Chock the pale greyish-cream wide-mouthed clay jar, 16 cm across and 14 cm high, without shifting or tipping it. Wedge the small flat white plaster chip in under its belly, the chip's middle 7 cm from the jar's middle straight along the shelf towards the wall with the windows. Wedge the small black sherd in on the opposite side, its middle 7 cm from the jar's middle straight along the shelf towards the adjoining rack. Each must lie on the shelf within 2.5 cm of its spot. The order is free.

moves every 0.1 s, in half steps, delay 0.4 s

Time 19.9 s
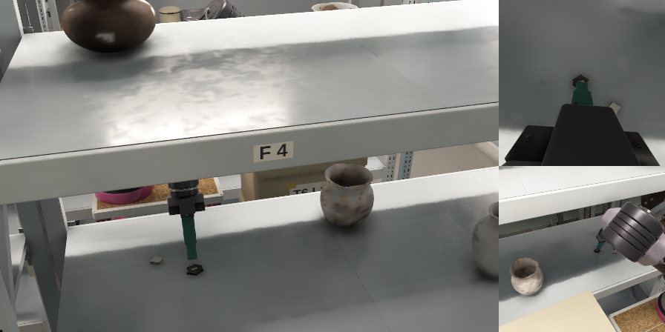C530 R463701492510591459403500475000e482596600

R507478503498458498500e530544476
R505480503496462499500e525538481
R503484504496470499500e517528482
R501488504498480500500e510518488
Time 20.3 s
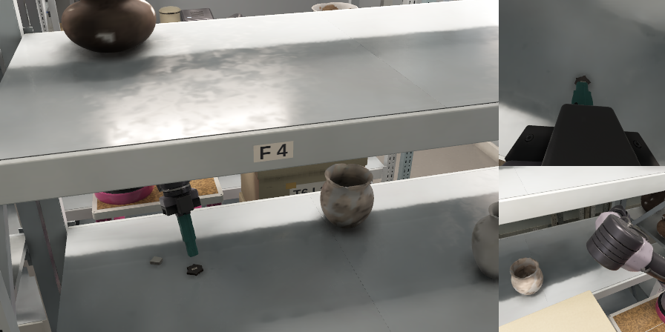C530 R464698492522592467415502448000e490606595

R500492502500490500500e505510493
hold
hold
hold
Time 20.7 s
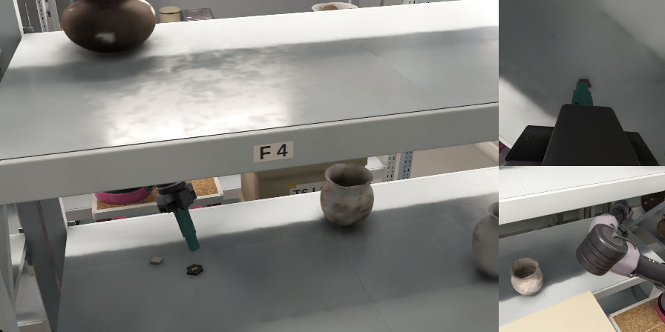C530 R465694492530591472433500426000e495615591

R498500502500498500500
R496508501500486502500
R489518498503468505500e501508457
R485524495504454507500e500514439
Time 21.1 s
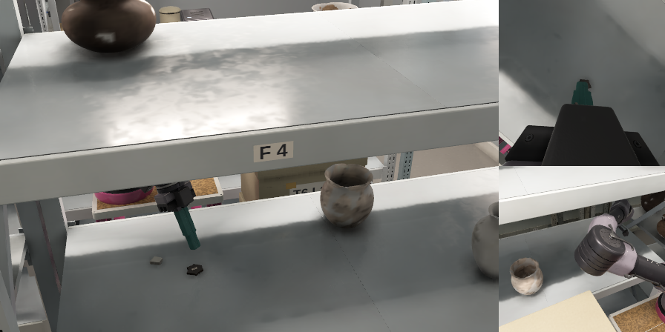C530 R465693492531591474436500423000e496616590

R485522495503454505500e498512439
R487514498503468504500e497508458
R494506501502484502500
hold
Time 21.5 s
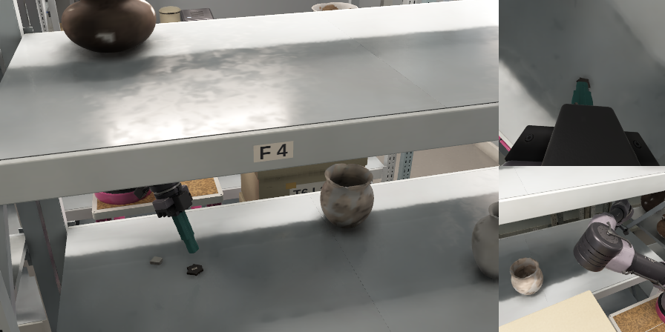C530 R464696492533592480449499414000e496617585

hold
hold
R498498502498502500540
R498498502498500500540
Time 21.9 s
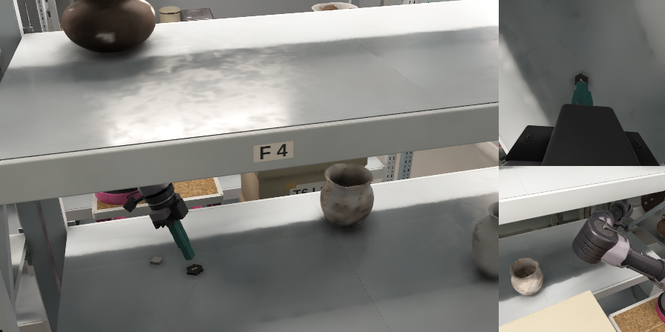C530 R462699491534594489468500405000e495619576

R498498502500500500540
R498498500500500500540
R500498502500500500540
R500498502500500500518
hold
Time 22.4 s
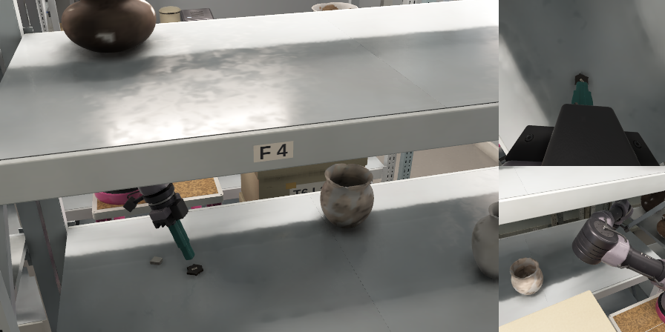C530 R462699491534593488468500405000e495619576

hold
R502504502
R508516498
R510526498
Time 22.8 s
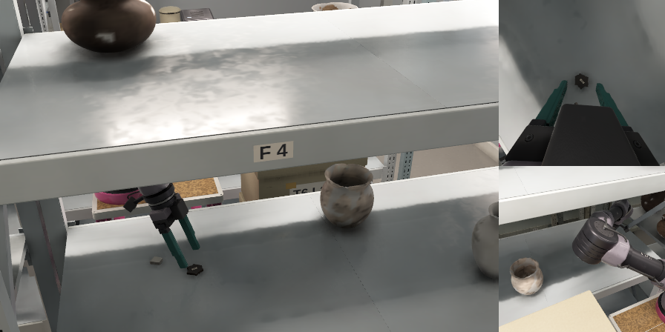C530 R462699491533594488468500405057e495619576

R508530500
R504528501e509520492
R500522502e509520492
R498514500
hold
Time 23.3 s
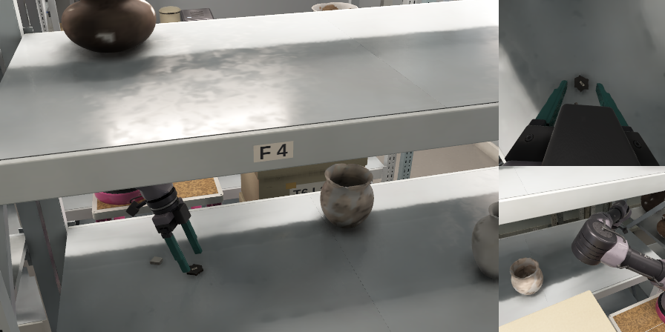C530 R464703491533594489468500405057e496620576

hold
R500500502500500500460
R500500502500500500460
R500500502500500500460
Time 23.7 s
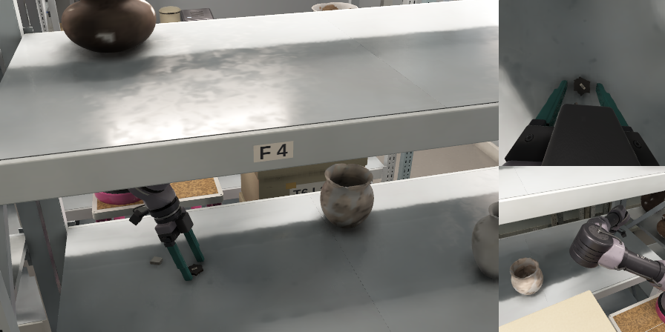C530 R464708491533594489468500405057e498624574

hold
R498500502500500500460
R498500500500500500490
R498500502500500500490
R500500502500500500490
hold
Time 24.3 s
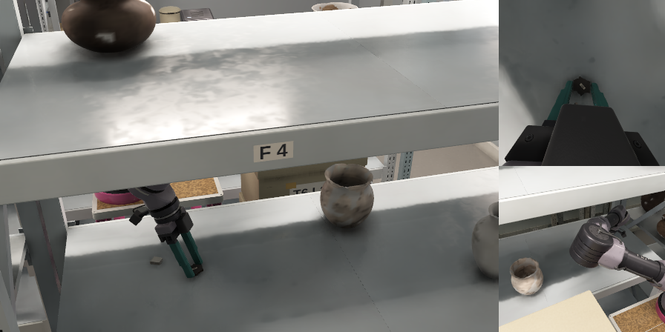C530 R464708491534594489468500405032e498624574

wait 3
R496488503500500500507
R493478504
R491466504
R491464504e493482506
R493476506e497490505
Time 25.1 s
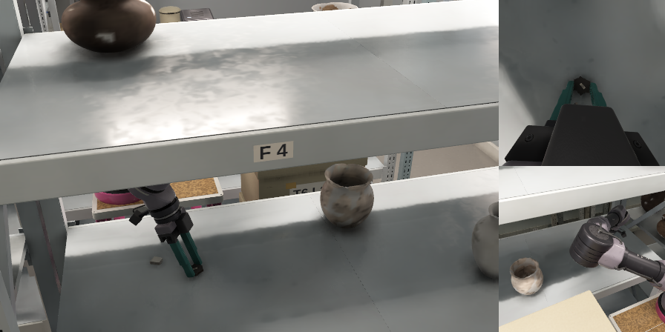C530 R464708491533594489468500405032e498624574

Re498496500
hold
R500498500
hold
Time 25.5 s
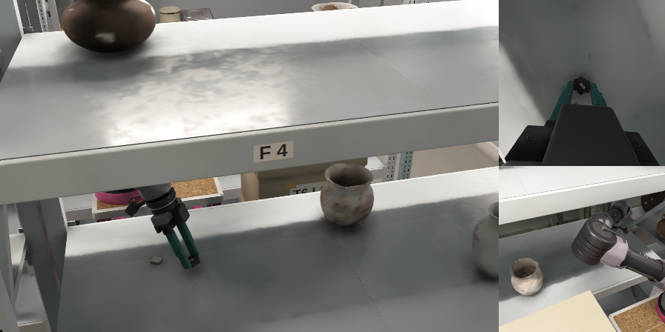C530 R462701491533594488468500405032e496620576

hold
hold
R501498504
R512496508
R530494516502500500500e496484529
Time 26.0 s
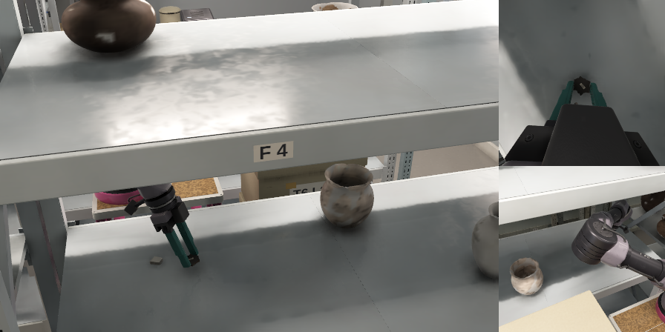C530 R462701491533594489468500405032e496620576

R550492526e492468549
R567490537502500502500e485460566
R581486549502498502500e480454580
R592484559502498502500e469448586
R598482568502496502500e459444588
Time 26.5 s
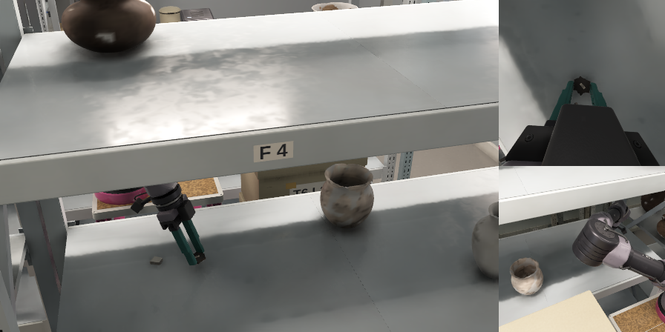C530 R467701494533594490468501405032e496618579

R597480574500496502500e452444585
R591478575498494500500e447446578
R583476575498494498500e447452568
R571478569498494498500e450458555
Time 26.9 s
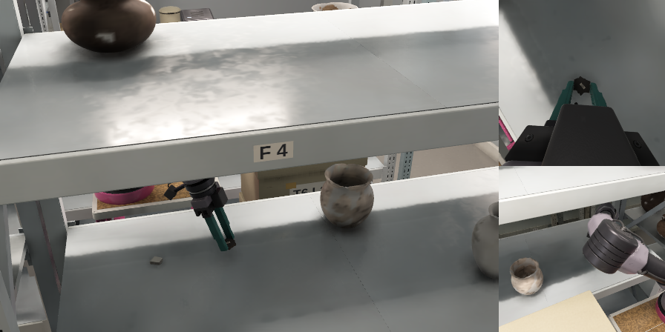C530 R486698504532594492469502405032e491608596

R557480560498494498500e455466542
R541484543497496496500e467476527
R524490526e479486517
R509496513e491494506
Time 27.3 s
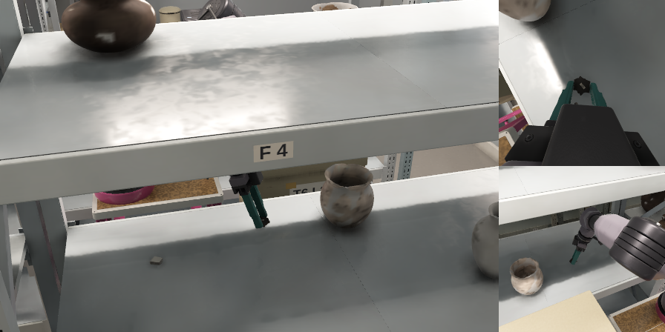C530 R506694520532594492473501404032e480597613

Re498498500
hold
hold
hold
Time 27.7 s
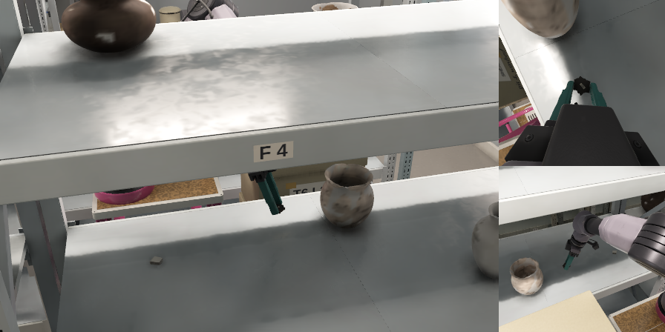C530 R514691528534594491475500403032e473591620

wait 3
R507496507500498500500
R522498516500494500500
R542502528500488500500
R561508537500482500500
R571520537500472500500
R571534526500466500500e536530485
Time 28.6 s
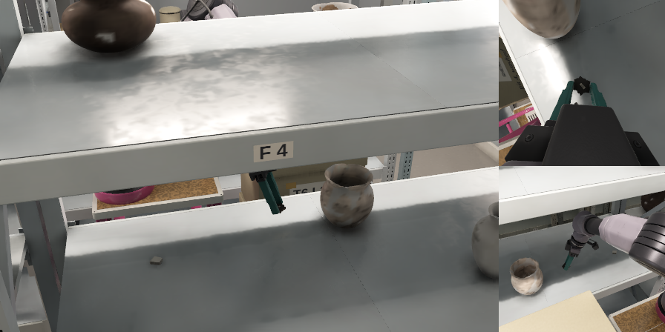C530 R514691529534594492476500403032e473591620

R561548510500468498500
R549554498499472496500
R535544493501482496500
R525530495502490498500
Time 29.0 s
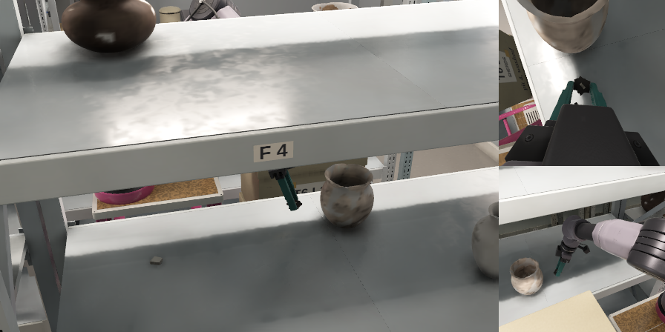C530 R527694535534594497490500401032e475594621

R520518498
R516510501498498500514
R507504503
hold
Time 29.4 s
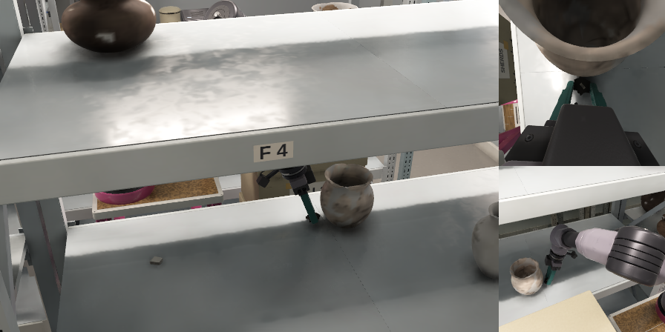C530 R538705536535594504510500400032e484601614

hold
hold
hold
R490486500
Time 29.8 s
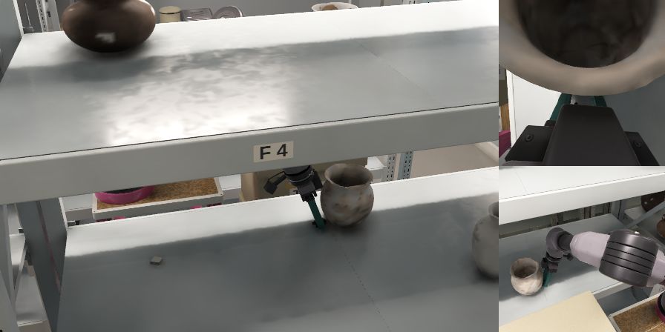C530 R541708535535594504513500401032e486604613

R475474499e487484505
R446464495500490508500e482480504
R420464490496480519524e482478502
R403470485493468528500e488486502
R392478481491460535500
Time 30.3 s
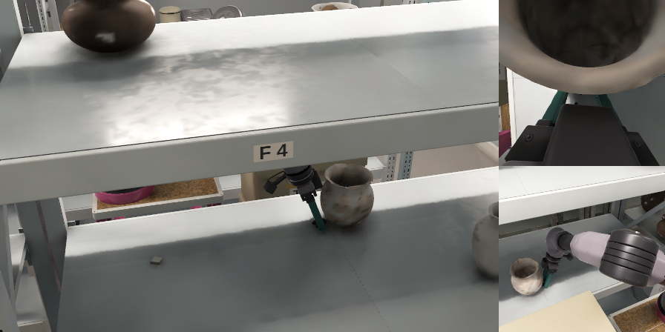C530 R541707535535594504513500401046e486603613

R387486476487456535500
R388488472484456534500
R390490469482456532500e510520529
R391492465479458529500e511524534
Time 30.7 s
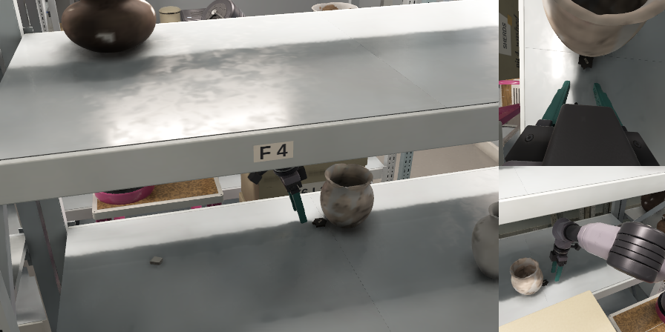C530 R526700533523597506526500404046e482599613

R394494462480462524500e510522531
R396494460480464522500e509520525
R397496458480466520500
R397496458479470519500
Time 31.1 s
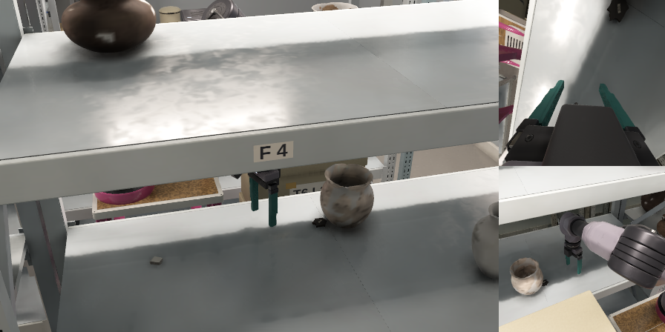C530 R502698527498600498556500417070e482600617

R399496455480472514500
R401498453480474512500
R402500451480476512500
R406500452482478512500
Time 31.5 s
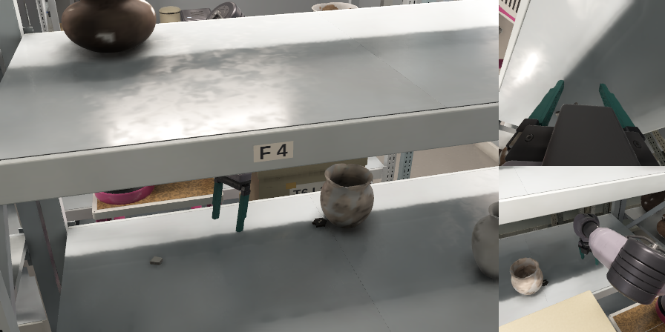C530 R479697519485597481576500436070e484604622

R414502456482480510500
R427504462483484508500
R450504475487488505500
R471504488491492504500
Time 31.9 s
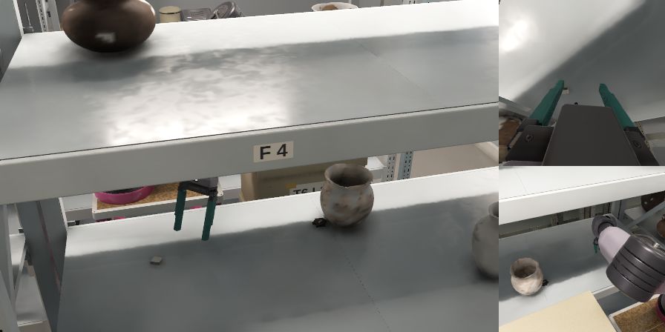C530 R458697509481592465588500452070e484603620

hold
hold
hold
hold
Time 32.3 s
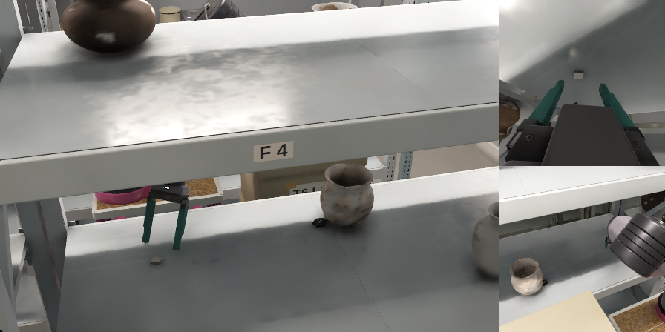C530 R443698500482586453593500463070e479595611

hold
hold
hold
R497510496500502500481
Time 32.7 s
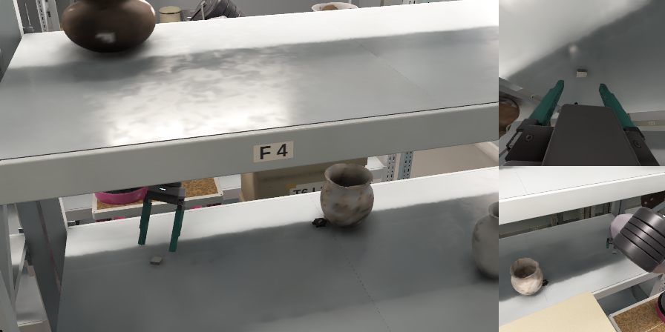C530 R442699500481585451593500465070e478594610

R494524493500504500500
R494532493
R495530495500502500500
R496524499
R498518500
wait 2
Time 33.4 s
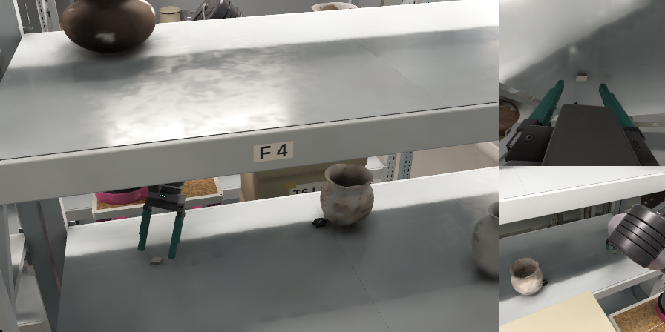C530 R441703498480585451593500463058e479594605

R500500502
R498500502500500500460
R498500502500500500460
R498500502500500500460
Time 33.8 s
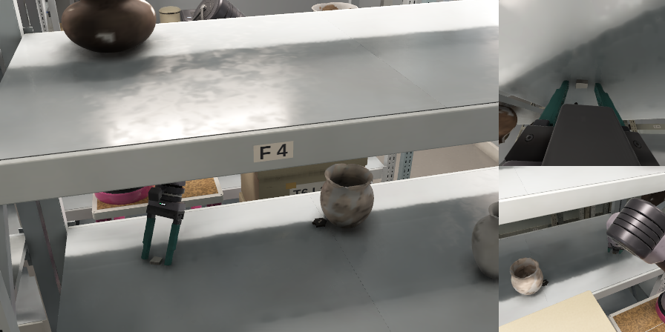C530 R440708498480585451593500462051e478593601

R498500502500500500460
R498500502500502500478
hold
hold
hold
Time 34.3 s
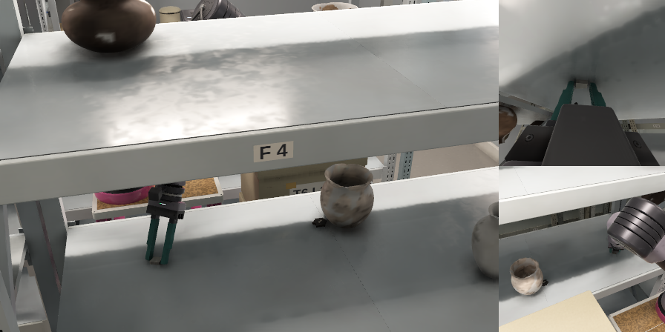C530 R441707498480585451593500462022e478592601

hold
hold
R501490504500498500507
R502478508
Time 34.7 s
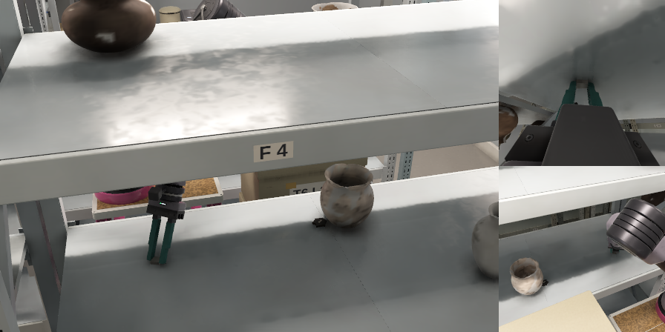C530 R441707498480585451592500462022e478593601

R502466510
R502464510
R502476508
hold
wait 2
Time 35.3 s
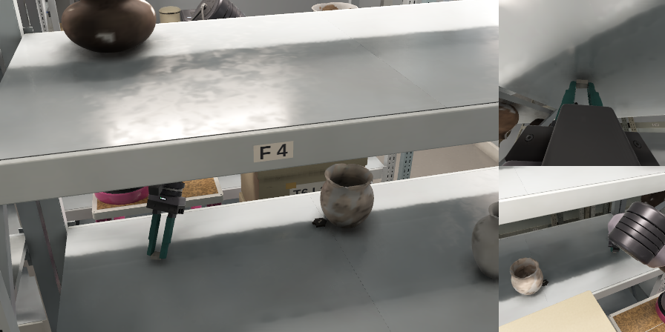C530 R441703499480585451593500462022e478593606

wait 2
R514496497494494501500
R529492494489486504500
R544490493481478506500
R554490493476474505500
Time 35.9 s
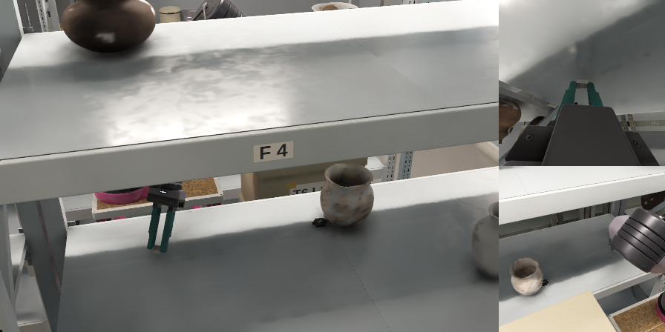C530 R441701500480585451593500462022e479594609

R550492496478476504500
R549492500482480504500
R569490506478478502500
R593490516472474502500
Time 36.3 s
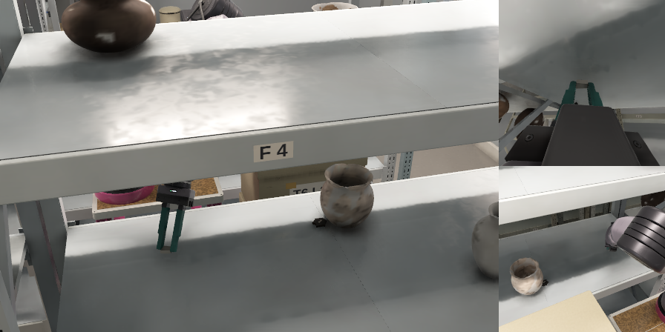C530 R449700498484578440597500474022e476592612

R600492531476480501500e529522543
R594494542484490499500
R579496545490498500500
R559496541494504501500
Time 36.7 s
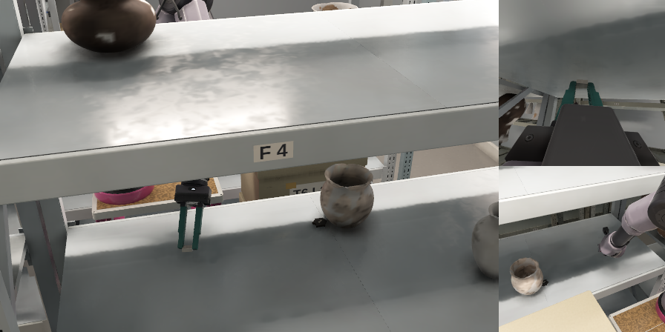C530 R463698499493567426600500491022e458577602

R552496543498508500500
R550498547502512500500
R555498560506520499500
R560498573510526498500
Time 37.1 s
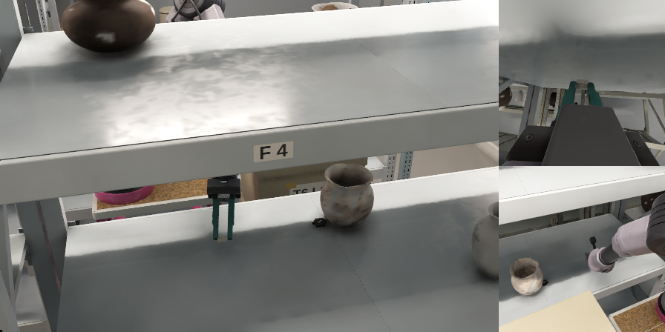C530 R481698507498558419600500497022e465583615

R560498582514532497500
R553498581516534497500
R540500567514528497500
R526500546510520498500
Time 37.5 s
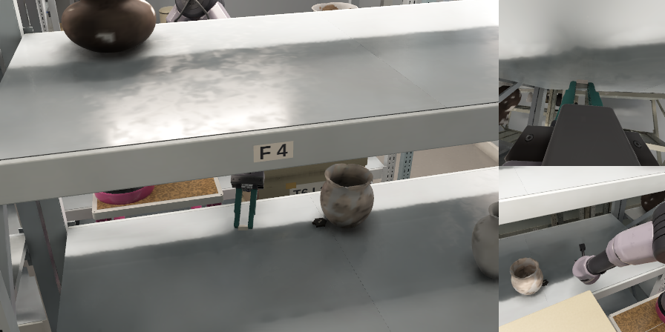C530 R494697518489560421599500485022e465584619

R511498522506512499500
hold
hold
hold
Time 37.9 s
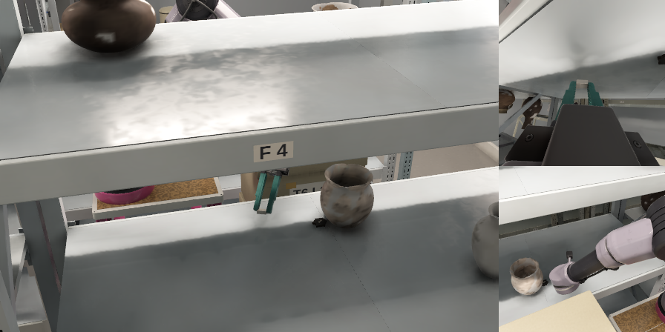C530 R505697534474568431594500465022e465584616

hold
hold
hold
R498498498
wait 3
R512500510502498498500
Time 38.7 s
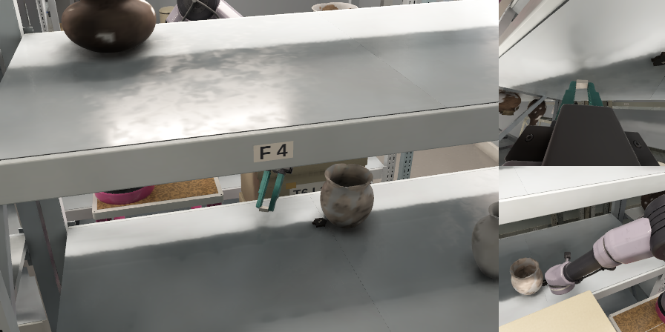C530 R505697536472569433592501461022e466584615

R529500521505498497500
R550500537513498495500
R568502551519496492500
R578504564522496489500
R581504567523496491500e513508491
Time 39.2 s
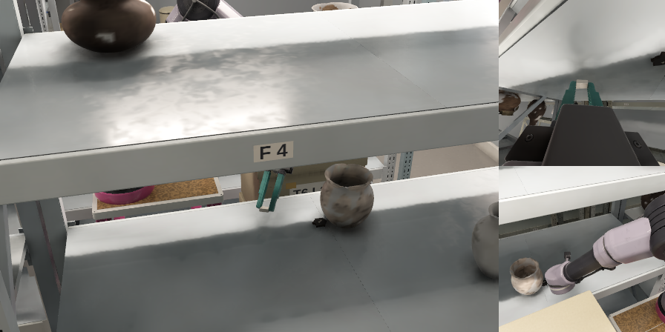C530 R506697536472569433592500462022e466584615

R584504562521494492500e522516496
R589506557519492492500
R594508548515492495500
R595508538511492496500
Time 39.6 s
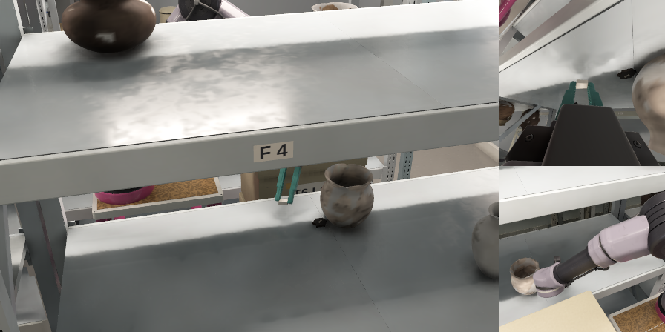C530 R520698547478578442593500464022e467585612

R599508523507492496500
R599508506504492497500
R597512486500492500500e559566490
R592512469496492501500
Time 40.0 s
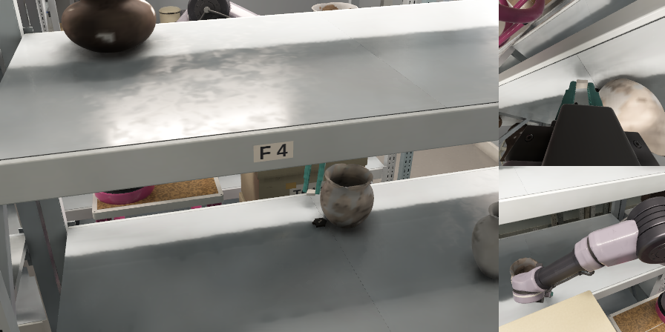C530 R540700559484587452595500469022e473590610

R582514453494492499500
R567514439492494500500
R543514442492496500500
R521512451494498499500
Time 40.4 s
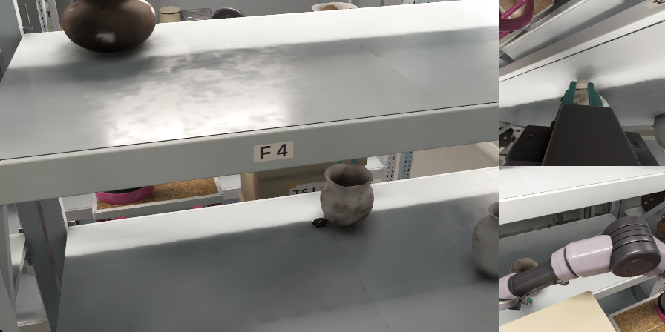C530 R562702560487588455597501474022e486602608

R505508462
R497504476
R496500489
hold
